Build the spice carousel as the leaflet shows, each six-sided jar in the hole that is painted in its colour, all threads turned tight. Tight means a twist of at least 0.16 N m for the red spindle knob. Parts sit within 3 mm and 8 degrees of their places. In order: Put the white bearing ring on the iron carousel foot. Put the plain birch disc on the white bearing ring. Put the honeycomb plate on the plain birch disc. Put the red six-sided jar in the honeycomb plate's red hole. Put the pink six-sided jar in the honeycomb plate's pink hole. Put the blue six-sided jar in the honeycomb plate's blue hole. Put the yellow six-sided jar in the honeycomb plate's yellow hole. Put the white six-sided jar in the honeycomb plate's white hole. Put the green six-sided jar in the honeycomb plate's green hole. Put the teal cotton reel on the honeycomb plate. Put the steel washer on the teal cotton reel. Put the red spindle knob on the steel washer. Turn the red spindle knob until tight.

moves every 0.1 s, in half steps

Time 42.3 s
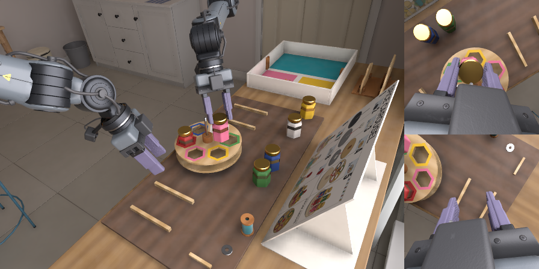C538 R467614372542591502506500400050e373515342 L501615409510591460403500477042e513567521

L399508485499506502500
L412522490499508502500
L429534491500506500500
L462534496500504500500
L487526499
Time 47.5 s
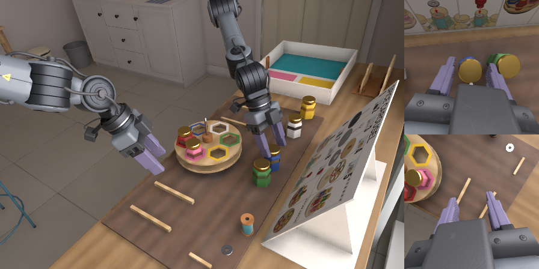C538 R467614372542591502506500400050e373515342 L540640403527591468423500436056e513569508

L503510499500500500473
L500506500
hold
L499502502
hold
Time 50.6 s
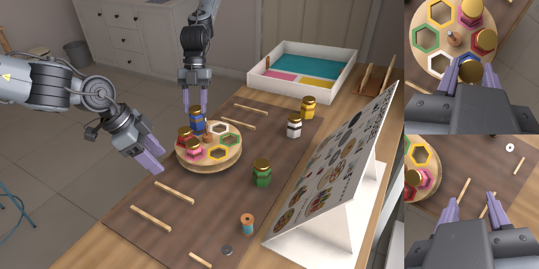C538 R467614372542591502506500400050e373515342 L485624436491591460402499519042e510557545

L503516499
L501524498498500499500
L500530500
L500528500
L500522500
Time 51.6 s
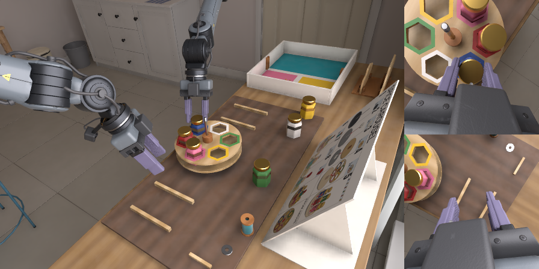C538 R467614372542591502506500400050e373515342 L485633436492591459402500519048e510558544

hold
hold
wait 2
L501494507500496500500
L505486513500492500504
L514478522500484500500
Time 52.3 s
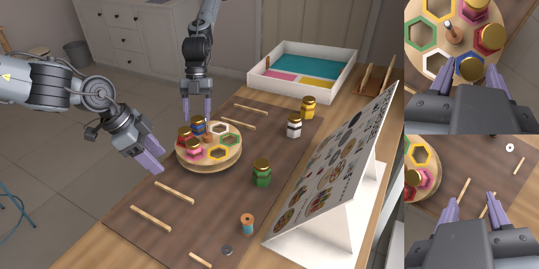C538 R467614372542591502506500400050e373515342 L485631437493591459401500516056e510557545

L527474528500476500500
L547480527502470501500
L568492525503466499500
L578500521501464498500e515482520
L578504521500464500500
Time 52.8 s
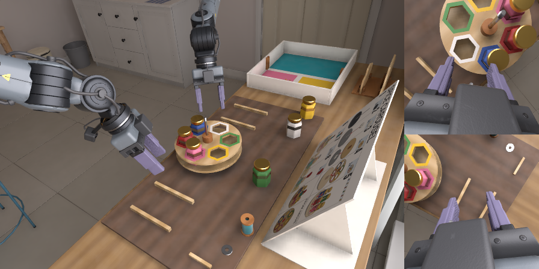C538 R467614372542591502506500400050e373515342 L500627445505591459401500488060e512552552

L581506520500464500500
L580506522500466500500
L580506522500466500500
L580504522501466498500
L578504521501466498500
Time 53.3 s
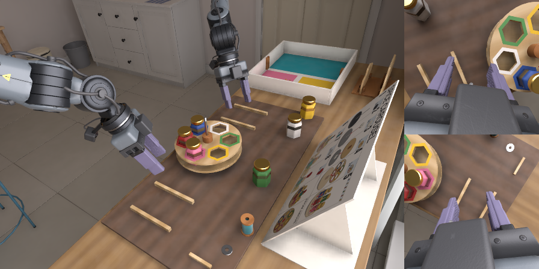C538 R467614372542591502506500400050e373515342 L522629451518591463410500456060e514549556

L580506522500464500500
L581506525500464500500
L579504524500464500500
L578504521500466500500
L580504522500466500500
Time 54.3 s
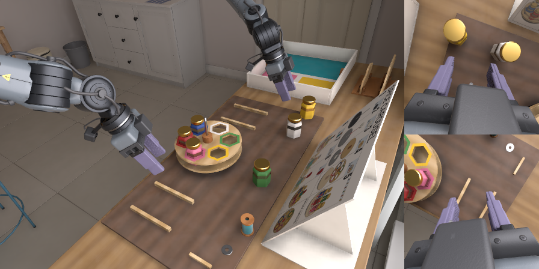C538 R467614372542591502506500400050e373515342 L566631464537591483458500409060e512553552

L559504519500474500500e494518475
L542504513500480500500e499514479
L529502509500488500500
L512500503500494500500
hold
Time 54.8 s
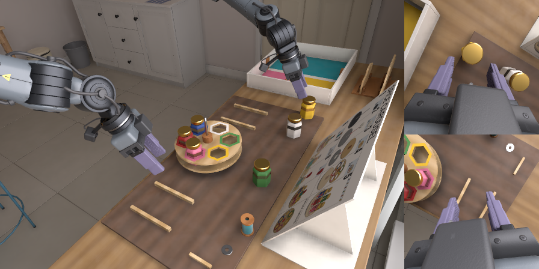C538 R467614372542591502506500400050e373515342 L576632467539592489474500403060e510556547

L500500500
hold
L502500501500500500496
L508504497
L516512494
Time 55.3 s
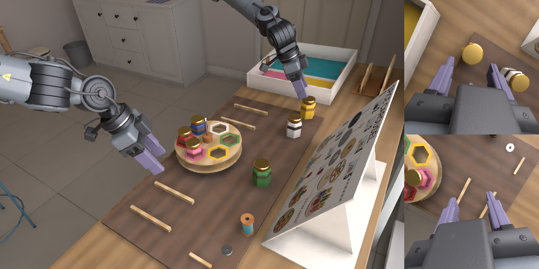C538 R467614372542591502506500400050e373515342 L577633467539592489474500403060e511557547

L528522493
L533530491
L526528492
L513522495
L503516499
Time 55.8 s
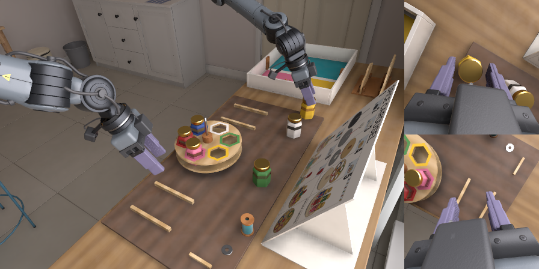C538 R467614372542591502506500400050e373515342 L584639465539592489474500403056e514559541

L500508500501500498473
L500504500
L500504500
L500502500
hold
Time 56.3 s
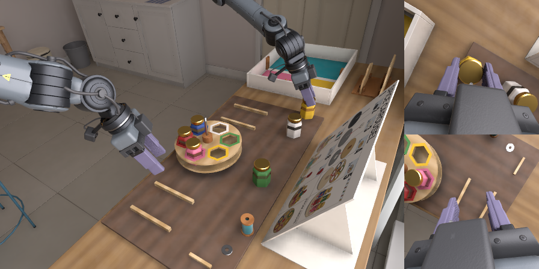C538 R467614372542591502506500400050e373515342 L584641465540591490474500403042e515559541

hold
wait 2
L500490500499502502500
L496476500500504500500
L476462495500508500500
L452456489500512500500
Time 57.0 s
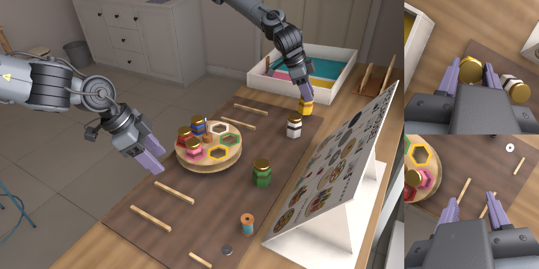C538 R467614372542591502506500400050e373515342 L580635464539591488470500405042e513558543

L426466483500514500500
L410478480500514500500e501476536
L405482471500514500500e515476529
L410482462500516500500
L413482450500516500500
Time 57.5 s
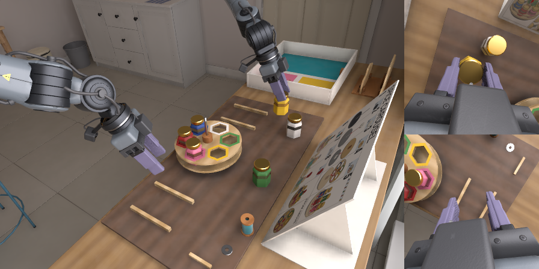C538 R467614372542591502506500400050e373515342 L556628456537591482456500410042e515553550

L416482443500514500500
L422482435500514500500
L427482430500514500500
L426484427500514500500
L425484429500514500500
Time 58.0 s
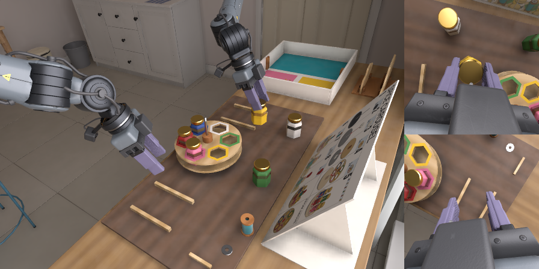C538 R467614372542591502506500400050e373515342 L534624437534591478445500417042e529556537

L424482431500514500500
L424482431499514502500
L425484429501514503500
L422484430502516501500
L425482429500516500500
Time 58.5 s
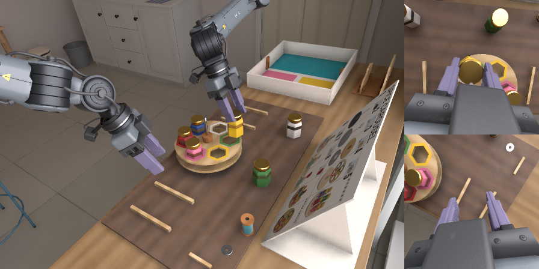C538 R467614372542591502506500400050e373515342 L514619418531591473434501425042e539559510

L430484432500514500500
L437502442499514502500
L451520455499514502500
L471526477500510500500
L491524491498506499500
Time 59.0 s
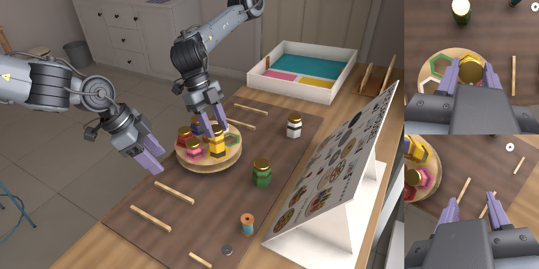C538 R467614372542591502506500400050e373515342 L501622406528591470426500433042e531564496

L500516500
hold
hold
hold
L502508501502500501500
L504516502502498501500
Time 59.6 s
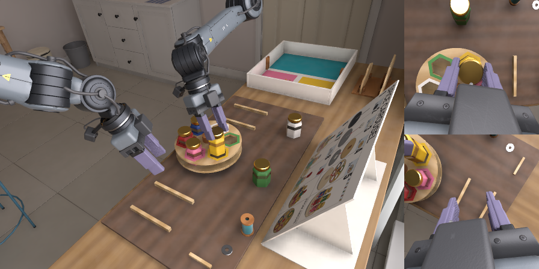C538 R467614372542591502506500400050e373515342 L502624406527591470425500434042e529565498

L499524502
L500528500500500500500
L500528500e489506508
L500524500
L502516501
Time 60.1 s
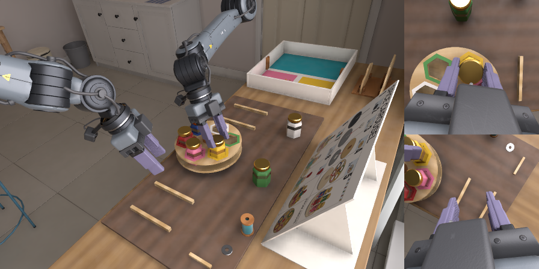C538 R467614372542591502506500400050e373515342 L502631406527591470426500433042e526566500

L498510499500500500514
L500506500
L500502500
hold
hold
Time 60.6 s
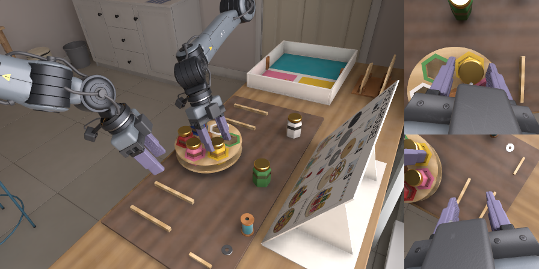C538 R467614372542591502506500400050e373515342 L501633406527591470426500433056e525567500

hold
hold
L501490498
L504476502500498500504
L516460512500492500500
L531452523500488500500
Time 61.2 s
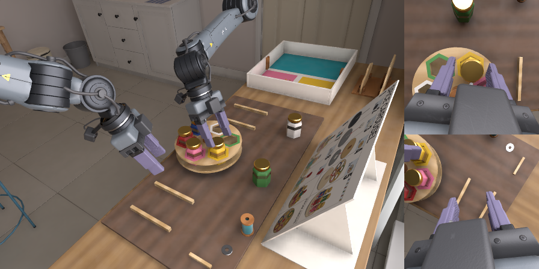C538 R467614372542591502506500400050e373515342 L503628407528591471427500431056e528565500

L555468539500486500500
L572492554500486500500
L579504562502486501500
L582504561500486500500
L580506560500486500500
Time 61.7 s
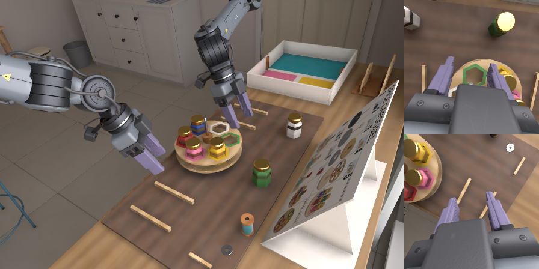C538 R467614372542591503506500400050e373515342 L522624421531592475437500422060e532562517

L580506560500486500500
L580506560500486500500
L581504558501486498500
L581504558499486497500
L582508556498486499500e444494544
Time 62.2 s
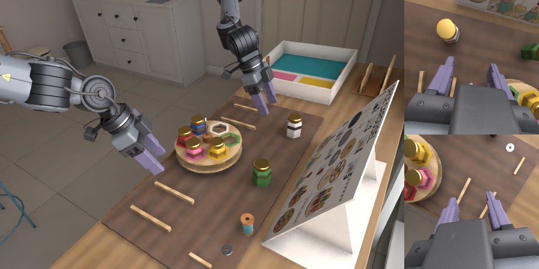C538 R467614372542591502506500400050e373515342 L544625437534592479448500415060e519560537

L573520541500488500500e452502517
L564530524500488500500
L544528505500490500500
L523522498
L511510496501498498500
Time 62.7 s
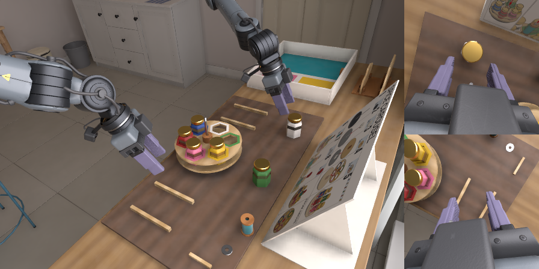C538 R467614372542591502506500400050e373515342 L558632443536592482456500410060e510562537

hold
hold
L506506496498500499496
L515512492
L527522486
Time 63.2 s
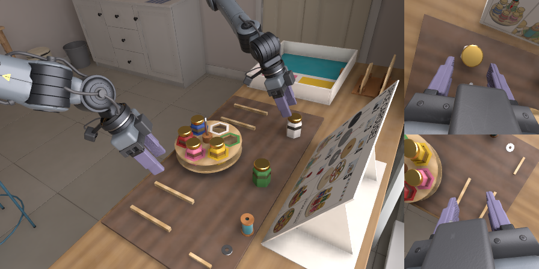C538 R467614372542591502506500400050e373515342 L560634442536591482456500410060e511563535

L532528484
L523526489
L512522494
L505516498
L502510501500500500473
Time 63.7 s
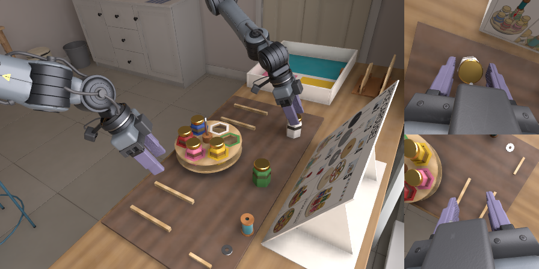C538 R467614372542591502506500400050e373515342 L566640440536591482456500410056e512565530

L500506500
hold
L499504502
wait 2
L497494501502504501500
L496480500502510501500
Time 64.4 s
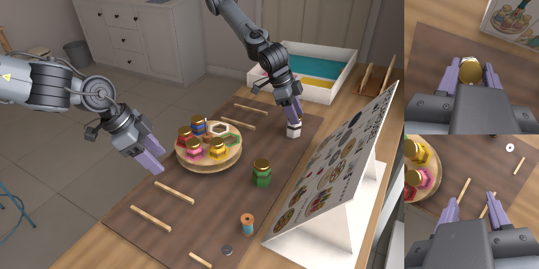C538 R467614372542591502506500400050e373515342 L565640440536592482455500411041e512565530

L484462497500516500500
L466454497500524500500
L436458494500530500500
L415466493500534500500
L405470491500536500500
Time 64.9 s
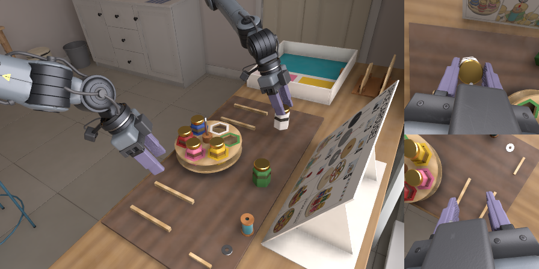C538 R467614372542591502506500400050e373515342 L552629439531592474435501424041e510561538

L405472491500534500500
L402472492499534502500
L401472493499536502500
L401474493500536500500
L402474492500534500500
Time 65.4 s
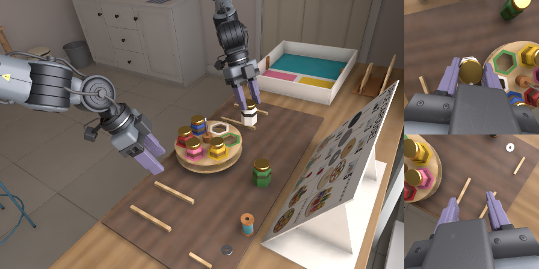C538 R467614372542591502506500400050e373515342 L525622437520592465413500450041e515557545

L403472490500534500500
L406476493500534500500
L427498495499532502500
L453520498499528502500
L474526499500520500500
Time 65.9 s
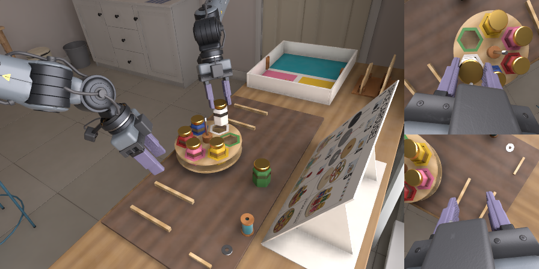C538 R467614372542591502506500400050e373515342 L504620435509591461402500479041e519556544

L492524498500512500500
L501514498
hold
hold
hold
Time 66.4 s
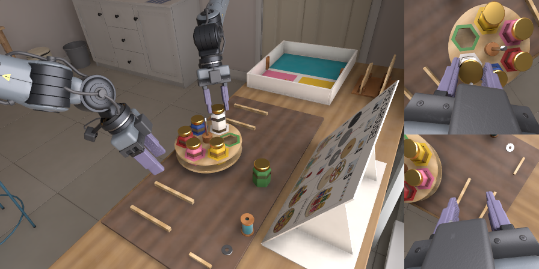C538 R467614372542591502506500400050e373515342 L503623435506591460401500484041e518557544

L500506500
L499516502
L499524502e507500494
L500530500e506502492
L501528498498502499500e500504496
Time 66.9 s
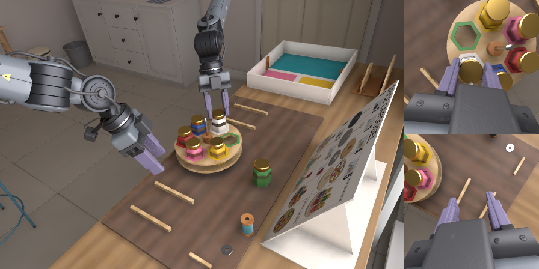C538 R467614372542591502506500400050e373515342 L503629435507591460401500484041e519557543

L500522500
L501516503
L500510500500500500514
L500506500
L500504500
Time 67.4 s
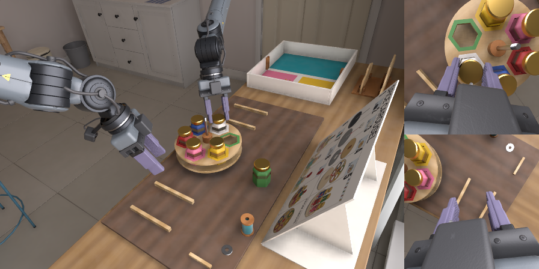C538 R467614372542591502506500400050e373515342 L503632435507591459401500485041e518558542

hold
hold
hold
hold
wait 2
L500490500500498500500
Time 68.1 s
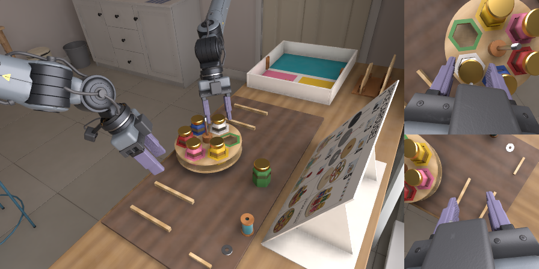C538 R467614372542591502506500400050e373515342 L503632435507591459401500484055e518558542

L504478497500494500504
L512472479500488500500
L524472458500482500500
L535482435498480499500
L544494421498478499500
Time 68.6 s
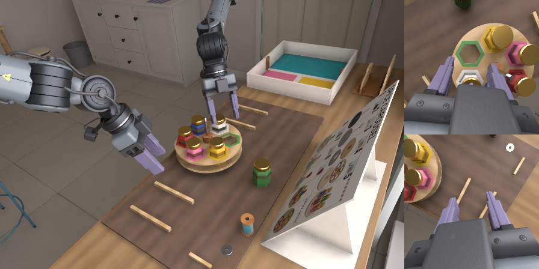C538 R467614372542591502506500400050e373515342 L509626424513591460405500470059e516561536

L548498417498478499500
L548498417500480500500
L548500417500480500500
L546502420498478499500
L540514433498480499500
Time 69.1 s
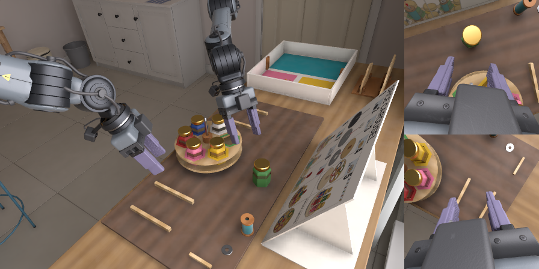C538 R467614372542591502506500400050e373515342 L522627401521591463413500451059e513569514

L534526447498482499500
L522528466498488499500
L513520482500494500500
L504510495500496500500
hold
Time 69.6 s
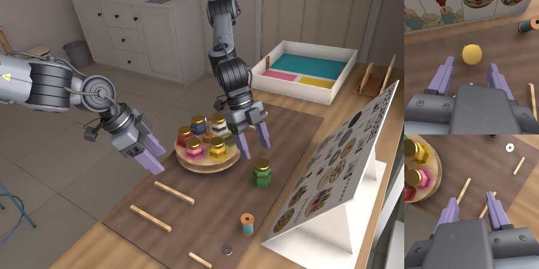C538 R467614372542591502506500400050e373515342 L526632395524590464417500444059e512570504

hold
hold
L504506491500500500496
L509512485
L516522476
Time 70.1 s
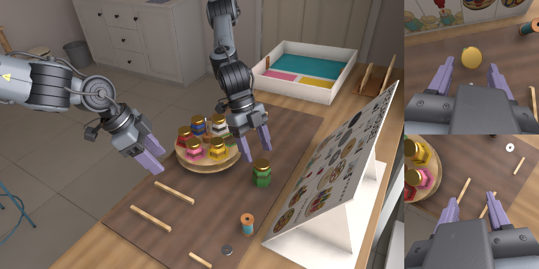C538 R467614372542591502506500400050e373515342 L528634392524590464417500444059e512570502

L520528472
L515528478
L508522488
L502514496
L500510500500500500473
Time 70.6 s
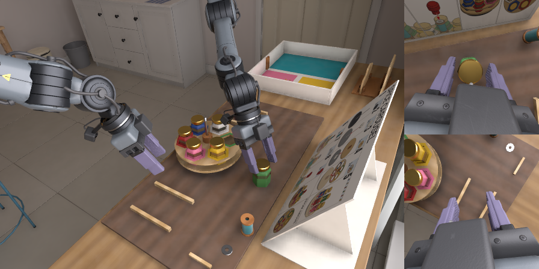C538 R467614372542591502506500400050e373515342 L530640388524590464417500444049e511570496

L500506500
L500504500
hold
hold
R506504496500504500500 L500494500500504500500
R516508494500508500500 L499478502500506500500
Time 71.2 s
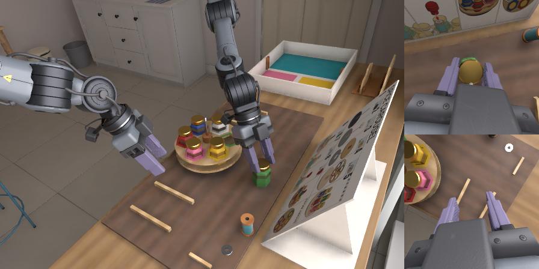C538 R468614371542591502504500400050e373516342 L530639388523590464416500446042e511570496

R528514491500516500500 L497454505500512500500
R540520486500524500500 L491436514500518500500
R550528484500530500500 L478432534500522500500
R558530481500534500500 L464438554500524500500
R557530483500534500500 L456454570500524500500e494492579
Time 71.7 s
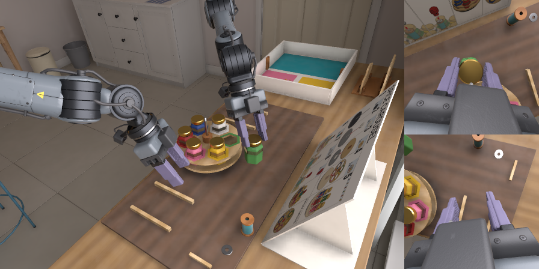C538 R480621367541591491478500402050e376534352 L524623398516590460407500462042e510570508

R556530480500534500500 L451468576500522500500e494488583
R557532478500534500500 L449474580500522500500
R556532480499534502500e552562535 L448478577500522500500
R556530480499534502500e557554529 L457496564500522500500
R557528478500534500500e558550527 L469518547500522500500
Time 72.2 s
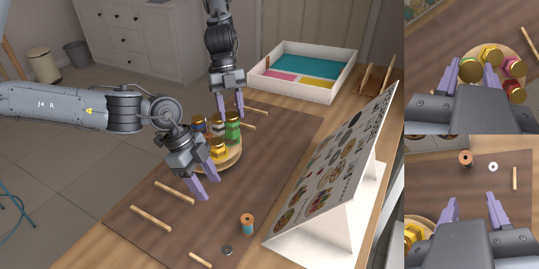C538 R496630361536591478448500415050e389552363 L511619417508590457401500483042e509565530

R555530477500534500500e561544525 L481526526500516500500
R553530481500534500500e567538518 L491524509502508501500
R551526482500532500500 L500514500
R543522483500528500500 L501504498
R529516489500518500500
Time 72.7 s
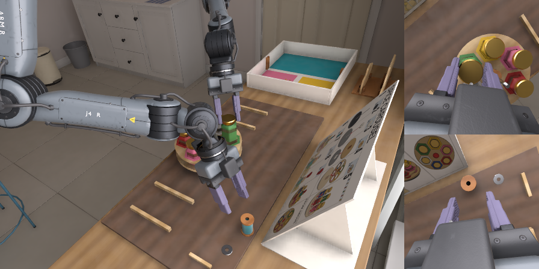C538 R510637357528591469425500433050e406562369 L510623419505590458401500488042e508564533

R518510495500510500500
R509504495
R504500497498502499500
R498500499
R497502501500500500500
